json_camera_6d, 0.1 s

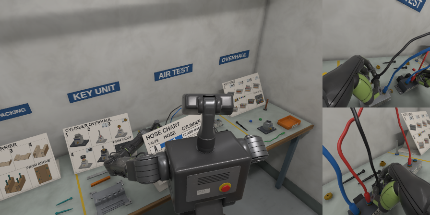R 255 144 1623, -56 31 77, 50 -61 61, 0, tips 18 36 105, 19 56 108, 6 45 62, -10 42 56, -22 41 51. L 22 156 1487, 75 30 59, 37 55 -75, 2, tips 17 -35 106, 19 -57 107, 7 -45 62, -10 -43 56, -22 -41 51. Base. Camera 1055, -5 -85 -52
{"right": {"position": [0.255, 0.144, 1.623], "rotation": [-0.657, -0.731, -0.186, 0.504, -0.609, 0.612], "gripper": 0.000, "thumb": [0.018, 0.036, 0.105], "index": [0.019, 0.056, 0.108], "middle": [0.006, 0.045, 0.062], "ring": [-0.010, 0.042, 0.056], "little": [-0.022, 0.041, 0.051]}, "left": {"position": [0.022, 0.156, 1.487], "rotation": [0.551, -0.777, -0.305, 0.368, 0.555, -0.746], "gripper": 0.002, "thumb": [0.017, -0.035, 0.106], "index": [0.019, -0.057, 0.107], "middle": [0.007, -0.045, 0.062], "ring": [-0.010, -0.043, 0.056], "little": [-0.022, -0.041, 0.051]}, "base": [0.000, 0.000, 0.000]}

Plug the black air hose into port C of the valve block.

{"right": {"position": [0.255, 0.143, 1.622], "rotation": [-0.658, -0.730, -0.185, 0.504, -0.609, 0.612], "gripper": 0.000, "thumb": [0.019, 0.045, 0.101], "index": [0.021, 0.046, 0.102], "middle": [0.006, 0.045, 0.062], "ring": [-0.010, 0.042, 0.057], "little": [-0.021, 0.041, 0.051]}, "left": {"position": [0.022, 0.156, 1.487], "rotation": [0.551, -0.776, -0.306, 0.368, 0.555, -0.746], "gripper": 0.000, "thumb": [0.018, -0.044, 0.102], "index": [0.021, -0.048, 0.102], "middle": [0.007, -0.045, 0.063], "ring": [-0.010, -0.043, 0.056], "little": [-0.022, -0.042, 0.051]}, "base": [0.000, 0.000, 0.000]}
